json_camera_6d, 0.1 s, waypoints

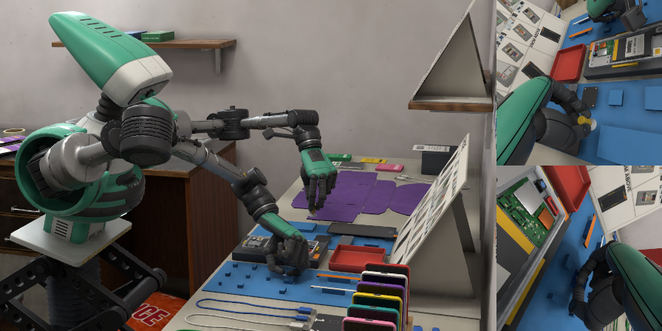R 79 237 1495, -13 96 -24, 94 5 -34, 0, tips 18 36 107, 19 54 108, 7 44 69, -10 40 61, -21 39 55. L 161 96 1757, 2 97 25, -31 -23 92, 4, tips 16 -36 125, 25 -55 126, 6 -56 125, -10 -43 56, -22 -42 51. Base. Camera 614, -2 -97 -25
{"right": {"position": [0.079, 0.237, 1.495], "rotation": [0.312, 0.275, 0.909, 0.941, 0.046, -0.337], "gripper": 0.000, "thumb": [0.018, 0.036, 0.107], "index": [0.019, 0.054, 0.108], "middle": [0.007, 0.044, 0.069], "ring": [-0.010, 0.040, 0.061], "little": [-0.021, 0.039, 0.055]}, "left": {"position": [0.161, 0.096, 1.757], "rotation": [-0.952, 0.092, -0.292, -0.306, -0.233, 0.923], "gripper": 0.004, "thumb": [0.016, -0.036, 0.125], "index": [0.025, -0.055, 0.126], "middle": [0.006, -0.056, 0.125], "ring": [-0.010, -0.043, 0.056], "little": [-0.022, -0.042, 0.051]}, "base": [0.000, 0.000, 0.000]}

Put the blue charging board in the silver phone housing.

{"right": {"position": [0.079, 0.236, 1.494], "rotation": [0.312, 0.275, 0.909, 0.941, 0.046, -0.337], "gripper": 0.000, "thumb": [0.018, 0.039, 0.105], "index": [0.019, 0.052, 0.106], "middle": [0.007, 0.044, 0.068], "ring": [-0.010, 0.040, 0.060], "little": [-0.021, 0.040, 0.054]}, "left": {"position": [0.161, 0.096, 1.757], "rotation": [-0.950, 0.089, -0.298, -0.311, -0.241, 0.919], "gripper": 0.000, "thumb": [0.017, -0.046, 0.122], "index": [0.022, -0.049, 0.124], "middle": [0.006, -0.051, 0.123], "ring": [-0.010, -0.042, 0.057], "little": [-0.022, -0.041, 0.052]}, "base": [0.001, 0.000, 0.000]}
